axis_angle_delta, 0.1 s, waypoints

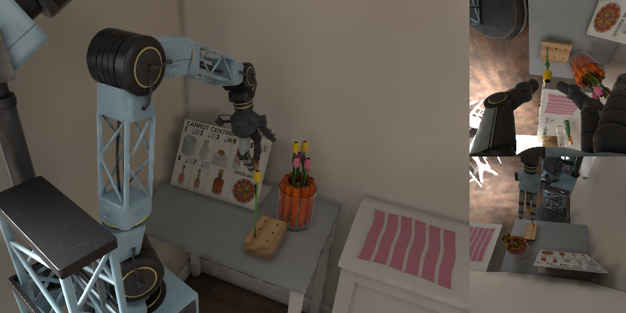R 570 38 1119, 9 -19 -98, 93 36 1, 34, tips 0 -30 176, 30 125 157, 0 27 178, -30 125 157. Base. Camera -316 -678 1806, 64 57 -51, 68 -74 2

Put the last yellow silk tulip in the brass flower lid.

position: -0.4 0.0 -0.3; rotation: 0.21 0.95 0.22 0.6; gripper: 3.5; thumb: 0.0 0.0 0.0; index: 0.0 -0.1 0.0; middle: 0.0 0.1 0.0; ring: 0.0 -0.1 0.0
base: 0.0 0.0 0.0
